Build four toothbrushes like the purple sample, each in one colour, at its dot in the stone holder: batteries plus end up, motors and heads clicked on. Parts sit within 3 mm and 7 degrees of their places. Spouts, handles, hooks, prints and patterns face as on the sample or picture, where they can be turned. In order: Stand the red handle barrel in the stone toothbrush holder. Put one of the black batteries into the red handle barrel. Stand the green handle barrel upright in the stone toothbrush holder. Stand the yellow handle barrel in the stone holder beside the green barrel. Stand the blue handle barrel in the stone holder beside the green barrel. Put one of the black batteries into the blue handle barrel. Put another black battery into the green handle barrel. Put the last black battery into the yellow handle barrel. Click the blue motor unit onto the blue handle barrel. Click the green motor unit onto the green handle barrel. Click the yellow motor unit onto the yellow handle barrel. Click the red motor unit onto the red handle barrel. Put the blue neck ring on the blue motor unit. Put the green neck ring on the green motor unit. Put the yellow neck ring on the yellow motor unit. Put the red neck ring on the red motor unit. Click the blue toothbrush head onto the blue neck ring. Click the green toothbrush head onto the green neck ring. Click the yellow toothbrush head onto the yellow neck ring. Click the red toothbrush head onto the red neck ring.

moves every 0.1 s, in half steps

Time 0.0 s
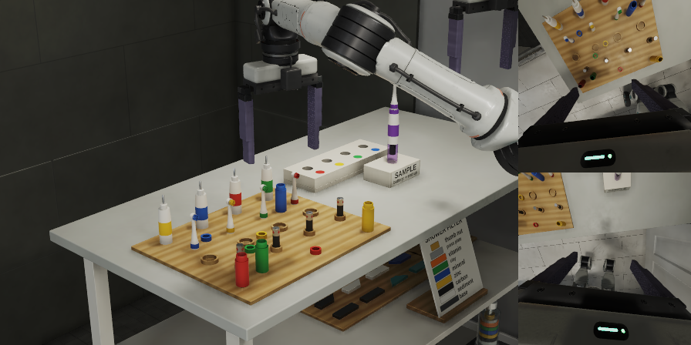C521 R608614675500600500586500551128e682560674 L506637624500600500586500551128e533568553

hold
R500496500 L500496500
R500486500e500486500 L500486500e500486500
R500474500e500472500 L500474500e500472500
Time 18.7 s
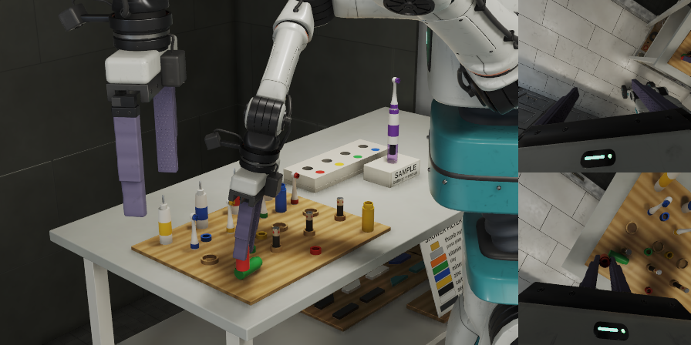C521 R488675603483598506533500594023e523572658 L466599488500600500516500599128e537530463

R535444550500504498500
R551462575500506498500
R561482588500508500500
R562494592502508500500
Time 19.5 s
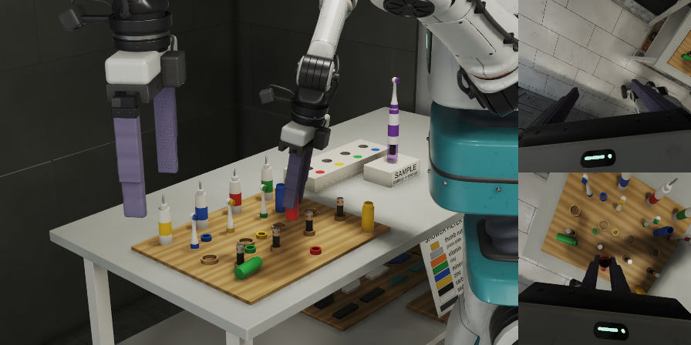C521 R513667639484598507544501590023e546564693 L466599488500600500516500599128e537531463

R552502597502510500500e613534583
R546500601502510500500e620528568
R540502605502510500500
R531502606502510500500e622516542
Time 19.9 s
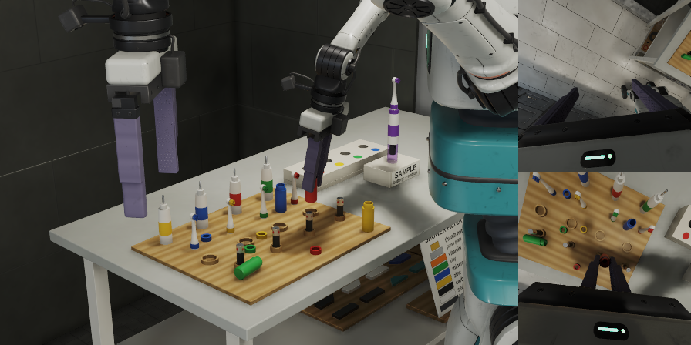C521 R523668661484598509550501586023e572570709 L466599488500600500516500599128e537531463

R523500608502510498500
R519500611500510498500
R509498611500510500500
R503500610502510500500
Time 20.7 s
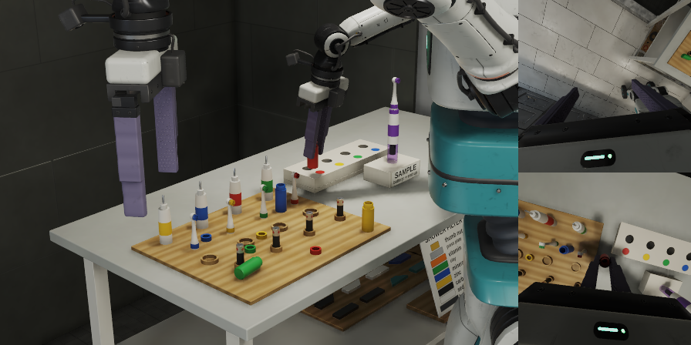C521 R525668710486598511562500579023e603573712 L466599488500600500516500599128e537531463

R495504608500508500500
R496510600500508500500
R495518576
R497526548502502500500
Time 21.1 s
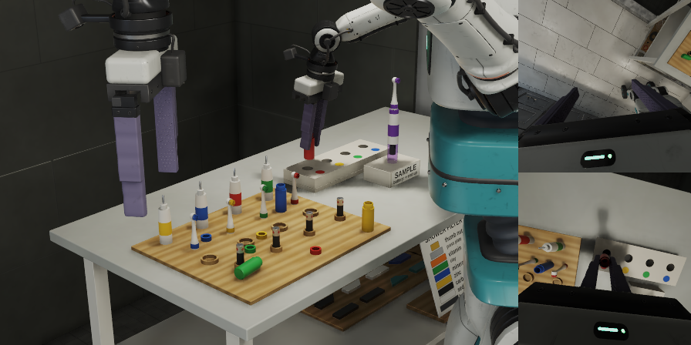C521 R524670729487599511565500576023e602573712 L466599488500600500516500599128e537531463

R499530522
R500526506e486496501
R498516500e492496500
Re498496500
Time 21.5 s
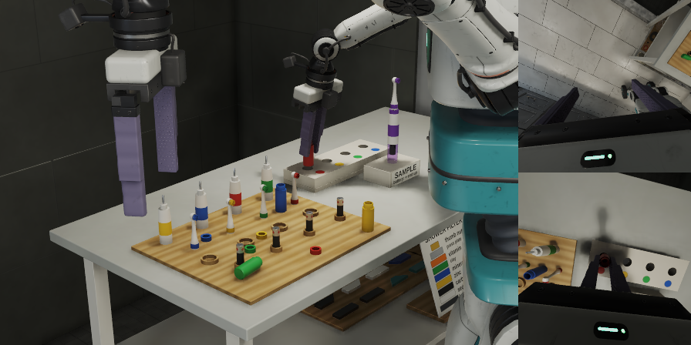C521 R524675731487598512565500576023e598573712 L466599488500600500516500599128e537530463

hold
R500498500
hold
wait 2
R500502500
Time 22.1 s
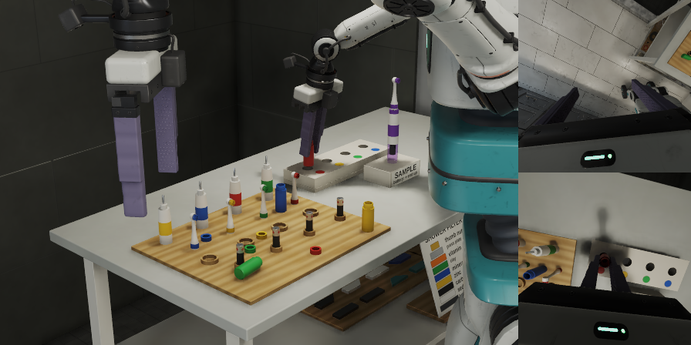C521 R524675731487598512565500576023e598573712 L466599488500600500516500599128e537531463

R498506498
R496510498
R498510500
R500510500
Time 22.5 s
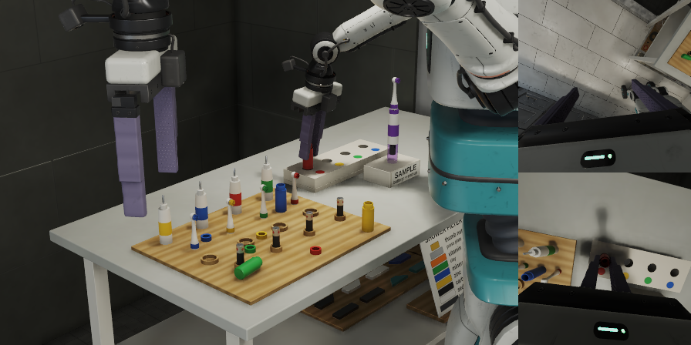C521 R524677730487598512565500576023e597573712 L466599488500600500516500599128e537531463

R500512500
R500512500
R500510500
R500510500
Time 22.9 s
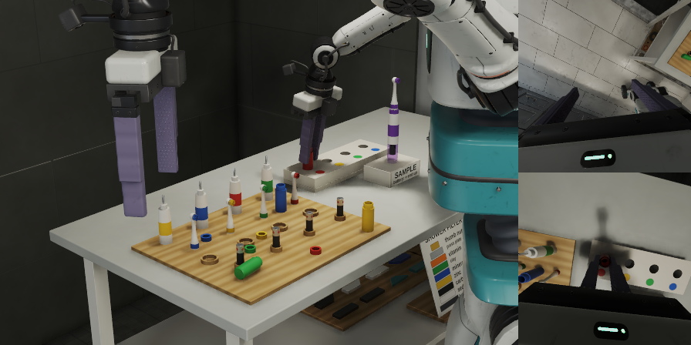C521 R524680730487598511565500576023e596574712 L466599488500600500516500599128e537531463

R500512500
R500512500
R500510500
R500510500
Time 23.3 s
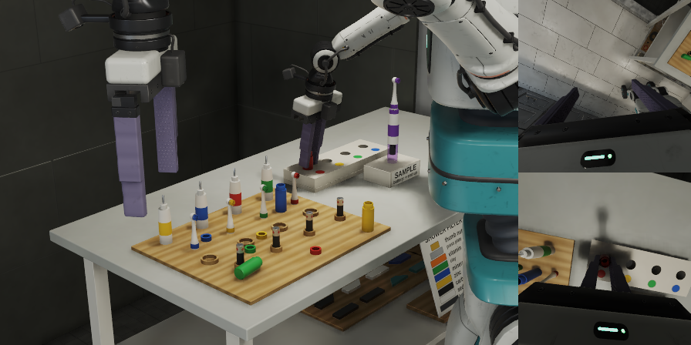C521 R524682730487598512565500576023e595574712 L466599488500600500516500599128e537531463

R500512500
hold
R500502500
hold
R500500500
R500500500500500500520
hold
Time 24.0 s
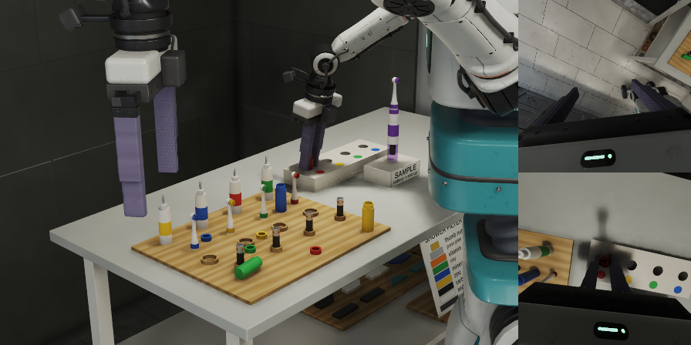C521 R524684730487598512565500576023e594574712 L466599488500600500516500599128e537531463

hold
hold
hold
hold
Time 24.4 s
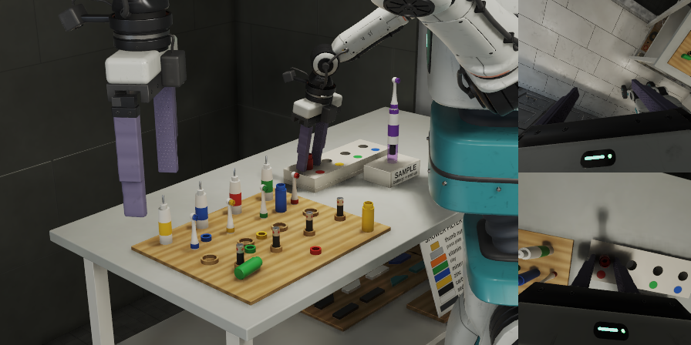C521 R524684730487598512565500576043e594574712 L466599488500600500516500599128e537531463

R500482500
R498462496
R493438480
R488424461
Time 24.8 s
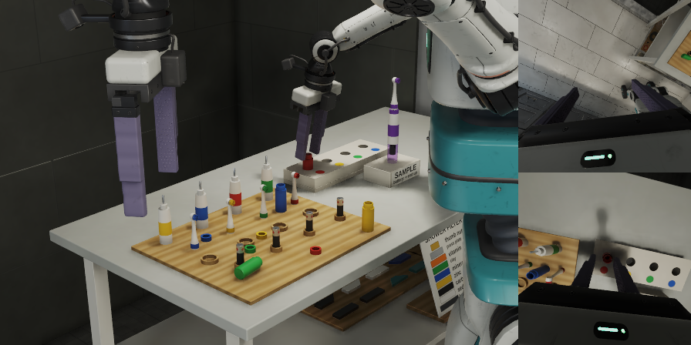C521 R523673727486598512565500576043e598573712 L466599488500600500516500599128e537531463

R480434435498500498500
R471456412
R464480400498500498500
R464498398498500496489
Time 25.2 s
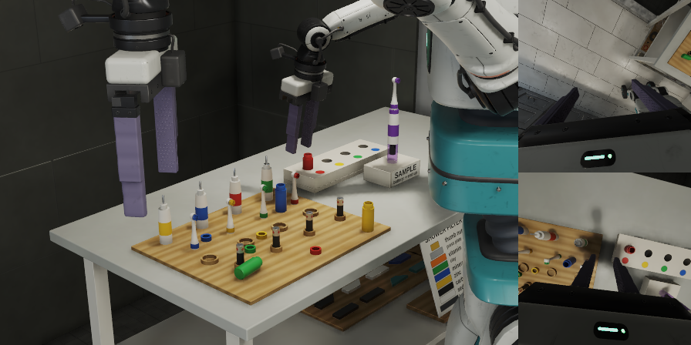C521 R516665708488599511565500576043e595572712 L466599488500600500516500599128e537531463

R464506396
R465506394496498498500e430496494
R467506394496498498500e425494487
R466504396e421496481
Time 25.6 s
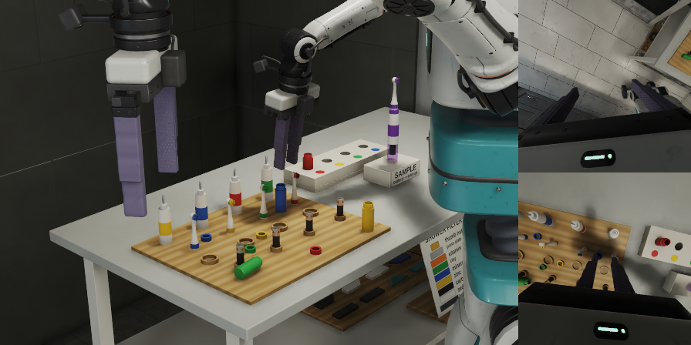C521 R508666685490599509565499576032e580572711 L466599488500600500516500599128e537531463

R466506396496500498500e417500475
R464506396e416500469
R464506396496498498500
R464506396
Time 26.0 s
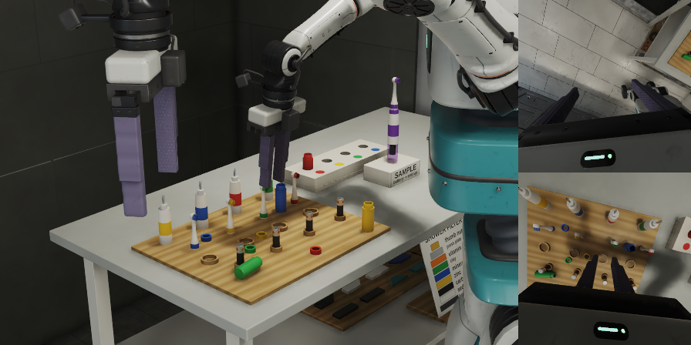C521 R501668662492599508564500577032e561572704 L466599488500600500516500599128e537530463

R464506396496500498500
R464504396
R464504396498498498500
R466506396498498498500
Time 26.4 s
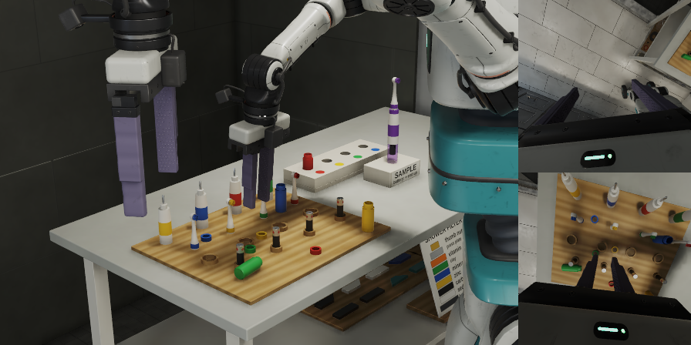C521 R493669639494600506564499577032e543574691 L466599488500600500516500599128e537530463

R466508398
R468514402496500500500e444512428
R473520422
R481526447
